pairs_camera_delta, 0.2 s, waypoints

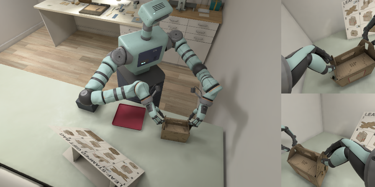R 118 135 822, 69 53 50, -11 75 -65, 14, tips 13 26 104, 17 52 105, 3 52 105. L 265 146 816, -39 58 72, 8 -76 65, 16, tips 13 -25 104, 18 -53 105, 3 -54 105. Base. Camera 872, 2 -65 -76

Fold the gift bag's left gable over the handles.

R: position x=+5 y=-2 z=+0 rotation rx=-0.4 ry=+1.5 rz=+1.4 grip=+1 thumb thumb_x=-1 thumb_y=+0 thumb_z=+0 middle middle_x=+0 middle_y=+0 middle_z=+0 | L: position x=-1 y=+0 z=+0 rotation rx=+0.0 ry=-0.4 rz=-0.3 grip=-1 thumb thumb_x=+0 thumb_y=+1 thumb_z=+1 index index_x=-1 index_y=+0 index_z=+1 middle middle_x=+0 middle_y=+0 middle_z=+0
